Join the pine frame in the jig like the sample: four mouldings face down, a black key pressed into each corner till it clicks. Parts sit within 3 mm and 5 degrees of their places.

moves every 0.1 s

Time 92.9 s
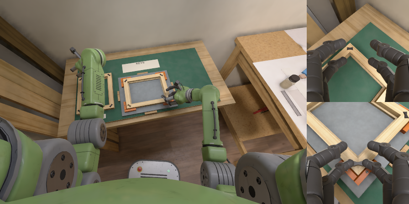C562 R515668350439569540555500584033t518475647i518524646m482515647r482485647e546624248 L396649383439568542557501582039t518528647i518472647m482472647r482528647e443613280 E503562

hold
hold
hold
Rm500499500r500501500
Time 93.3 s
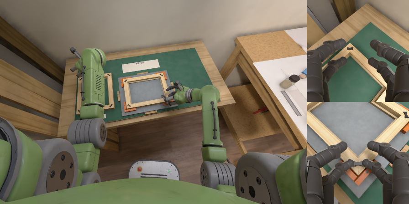C562 R515668350439569540555500584033t518475647i518524646m482515647r482485647e546624248 L396649383439568542557501582039t518528647i518472647m482472647r482528647e443613280 E503562

Rm500499500r500501500
Rt500499500i500501500m500501500r500499500
Rt500498500i500502500m500501500r500499500
Rt500497500i500503500m500502499r500498499
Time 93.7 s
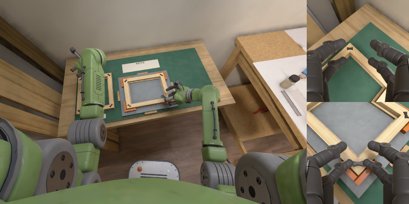C562 R515668350439569540555500584035t518474647i518525646m482517647r482483647e546624248 L396649383439568542557501582039t518528647i518472647m482472647r482528647e443613280 E503562

Rt500496500i500504500m500503500r500497500
Ri500504500m500509500r500492500
Rt500499500i500502500m500510500r500490500
Rt500501500i500499500
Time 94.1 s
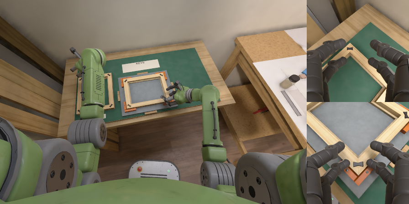C562 R515668350439569540555500584042t518471647i518529646m482525647r482475647e546624248 L396649383439568542557501582039t518528647i518472647m482472647r482528647e443613280 E503562

hold
Ri500499500
Rt500501500
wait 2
R502496501
R504494503
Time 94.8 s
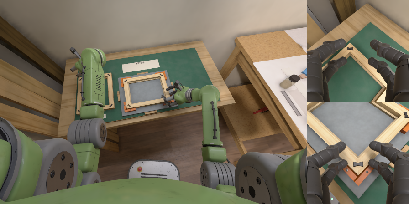C562 R515668350439569540555500584039t518473647i518527646m482528647r482472647e546624248 L396649383439568542557501582039t518528647i518472647m482472647r482528647e443613280 E503562

R508495508
R511499511
R510500510
R507501506
